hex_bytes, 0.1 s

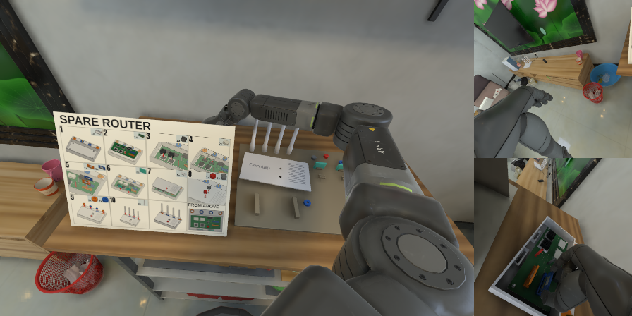R -65 477 537, 0 100 0, -91 0 42, 22, tips 15 21 124, 15 72 126, 6 45 64, -10 42 58, -21 41 52. L -483 205 -154, 0 100 0, 76 0 -65, 96, tips 15 12 123, 21 -106 124, 4 -106 125, -13 -107 122, -28 -104 102. Base. Head -39 40. Camera 532, 5 71 71, 100 -7 0

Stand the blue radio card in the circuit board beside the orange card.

800800800800800800ED9800800800800800800800800800800800800800800800800800800800800800000800800800800800800800800800800800800800800800800800800800800
